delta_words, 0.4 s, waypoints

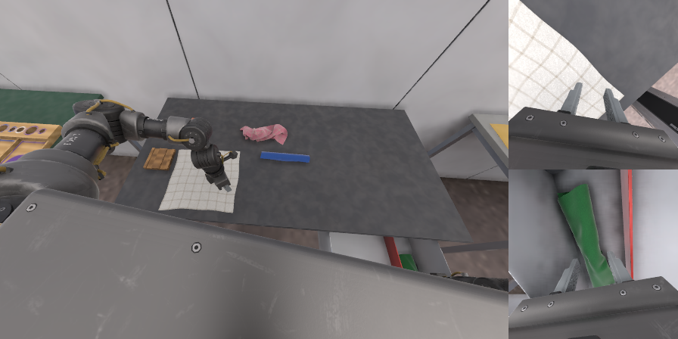R 691 829 -65, 16 99 -1, -98 16 6, 51. L -118 652 302, 17 99 -1, 44 -9 -89, 40. Base. Head 12 60. Camera 1523, 0 87 50, 100 0 0

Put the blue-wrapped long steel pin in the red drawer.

R left 13 up 99 away 1 tipleft 3 open 30 L right 0 B500500500
